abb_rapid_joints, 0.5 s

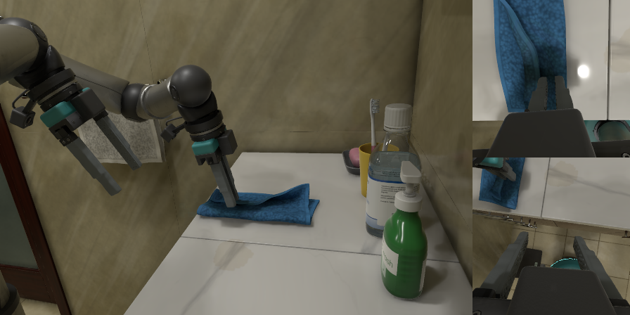R joints 85 7 -86 124 -118 97 -68, 306 104 147, 40 16 -90, 7 -99 -15, 62. L joints 42 44 -43 105 48 -102 38, 436 237 41, 18 12 -98, 0 -99 -12, 10. Torso joints 253. Camera 635 -324 349, -29 89 -36, 96 27 -9
T_ROB_R: MoveAbsJ [84.5,6.6,-86.5,123.8,-118.4,97.0,-67.9], vmax, fine, tool0;
T_ROB_R: g_MoveTo 62.0;
T_ROB_L: MoveAbsJ [42.1,44.3,-42.8,104.7,47.8,-102.1,38.4], vmax, fine, tool0;
T_ROB_L: g_MoveTo 10.0;
Set_torso [253.1];

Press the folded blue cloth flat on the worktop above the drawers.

T_ROB_R: MoveAbsJ [84.5,6.6,-86.5,123.7,-118.4,96.9,-68.0], vmax, fine, tool0;
T_ROB_L: MoveAbsJ [39.7,44.1,-43.7,102.9,45.9,-98.5,37.7], vmax, fine, tool0;
